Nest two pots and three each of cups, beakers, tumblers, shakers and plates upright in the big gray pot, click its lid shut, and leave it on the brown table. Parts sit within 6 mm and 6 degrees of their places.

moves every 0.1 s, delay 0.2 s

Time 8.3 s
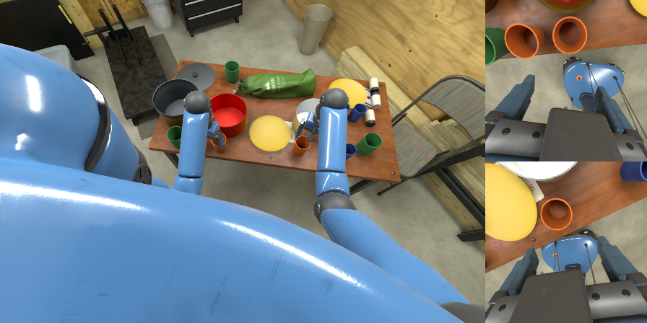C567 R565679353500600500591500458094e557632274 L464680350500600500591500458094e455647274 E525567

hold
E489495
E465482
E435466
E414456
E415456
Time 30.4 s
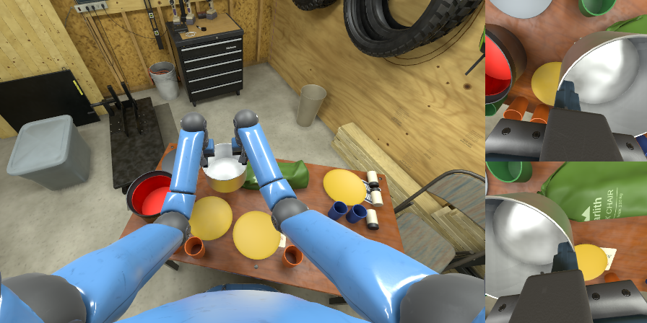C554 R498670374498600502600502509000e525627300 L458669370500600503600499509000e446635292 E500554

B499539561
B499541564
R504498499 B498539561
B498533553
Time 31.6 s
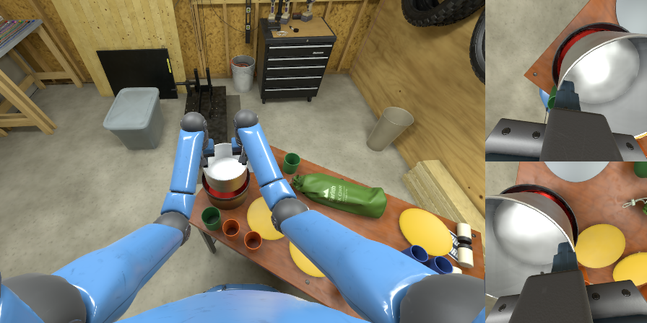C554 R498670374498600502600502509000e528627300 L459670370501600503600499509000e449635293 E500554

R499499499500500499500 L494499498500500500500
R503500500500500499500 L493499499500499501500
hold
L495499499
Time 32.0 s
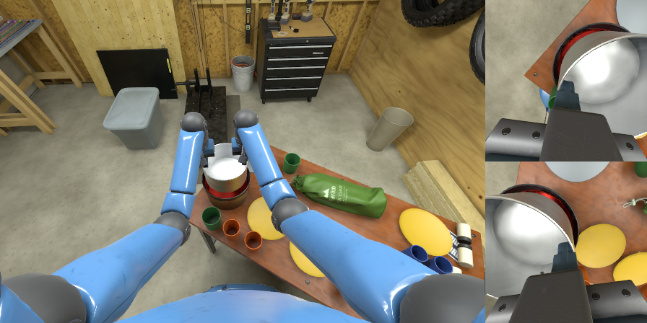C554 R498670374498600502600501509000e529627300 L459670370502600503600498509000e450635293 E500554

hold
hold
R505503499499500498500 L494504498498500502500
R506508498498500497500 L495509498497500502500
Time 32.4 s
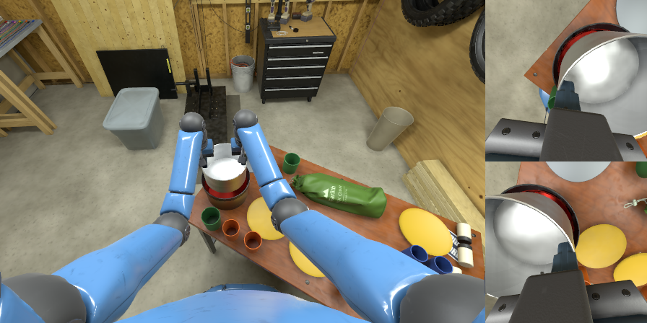C554 R497670374498600502599502510000e528627300 L458670370501600503600498509000e449636293 E500554

R506513500 L496512498
R506515501 L496514499
R506516500 L495516499499499501500
R505516499 L495516498
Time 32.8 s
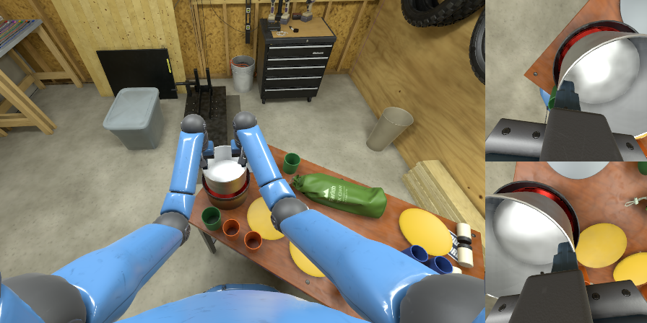C554 R498673374499600500599501510000e529627300 L458673370501600501600499509000e450636293 E500554

R505514500 L495514498
R505510500 L495510499
R505505500 L495505499
hold
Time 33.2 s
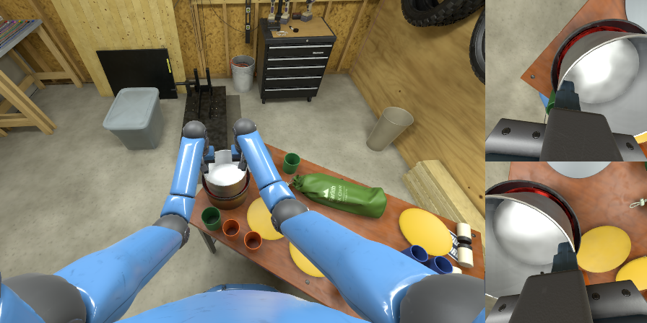C554 R498680374499600500599501510000e529628300 L458680370502600500600498509000e449636291 E500554

hold
hold
R506506500 L495505499
R505514501 L495514500
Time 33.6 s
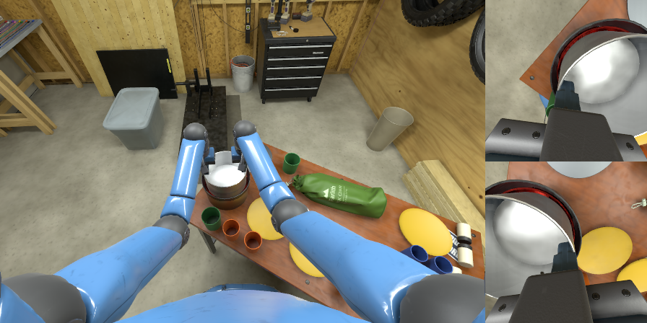C554 R498682374499600500599501510000e529628299 L458682370502600500600498509000e449637291 E500554

R505526501 L495526499
R505535501 L495535499
R506538500 L495538499
R506534500500500499500 L495534499
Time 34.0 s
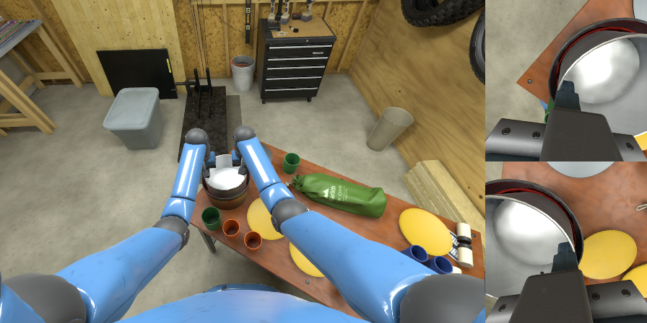C554 R498690374499600500599501510000e529628300 L458691370502600500600498509000e449637291 E500554

R505526500 L495525499
R504517500 L496516499
R499507499 L501508500
R494501499 L506502500
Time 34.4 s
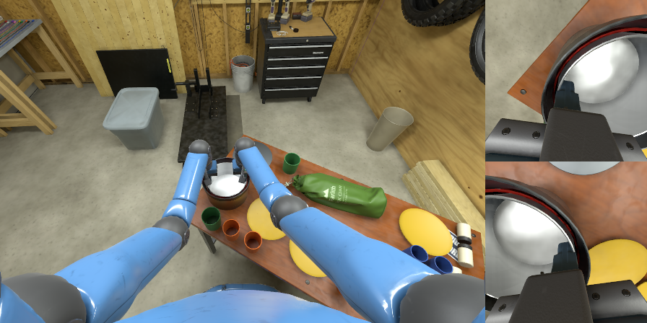C554 R498704374498600500599502510000e528626301 L458704370502600500600498509000e449637290 E500554

R493499499 L506499500
L503499500
hold
hold
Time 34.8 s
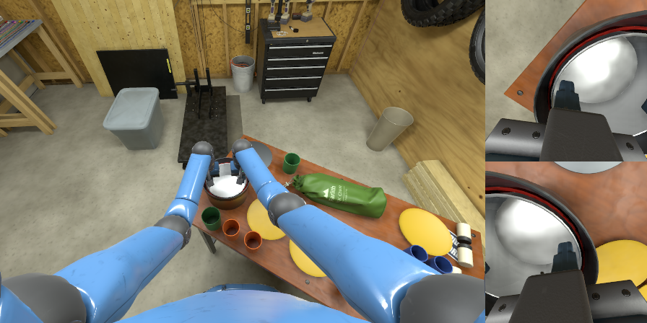C554 R496705373500600500600500510000e526624303 L460705370500600500600500510000e450636291 E500554

hold
R500499500 L500499500
hold
R501499500 L501499500
L501499500
R500499500
hold
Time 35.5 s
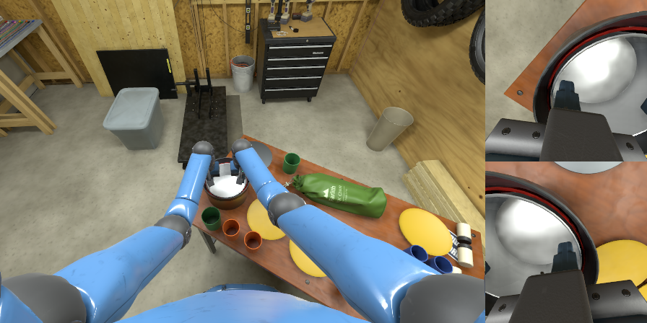C554 R496705374500600500600500510000e526624303 L460705370500600500600500510000e450636292 E500554

hold
R500492500 L500493499
R500484500 L500485499
R500473499 L500474500
R503466498500500500535 L500468500500500500535
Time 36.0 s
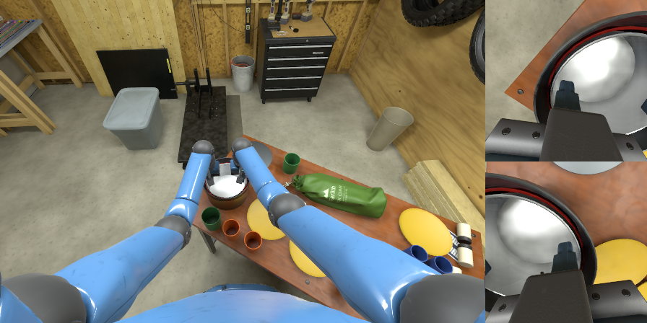C554 R496702374500600500600500510000e527625302 L461703370500600500600500510000e450636291 E500554

R514471494 L500472500
R528481488 L500482499
R545489482499501500500 L500491500
R557494477
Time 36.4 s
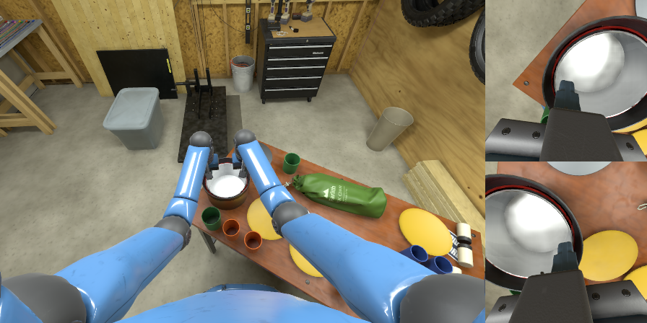C554 R500690372500600501600500510005e529629298 L461691370500600500600500510000e450637291 E500554

R562499474 L501499500
R563501473
R563501473
R563501474500501499500
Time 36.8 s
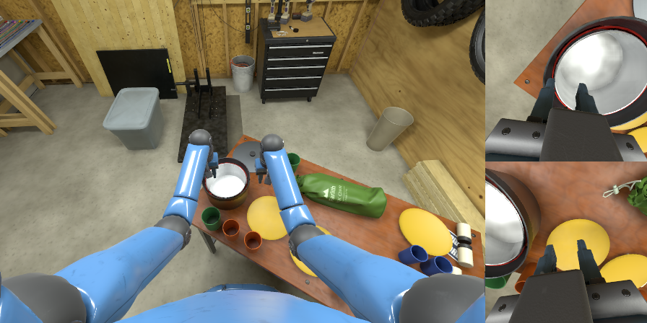C554 R524688362499600500600501509035e541639286 L460690370500600500600500510035e450637291 E500554

R564502474
R564502473
R564502473
R564502474
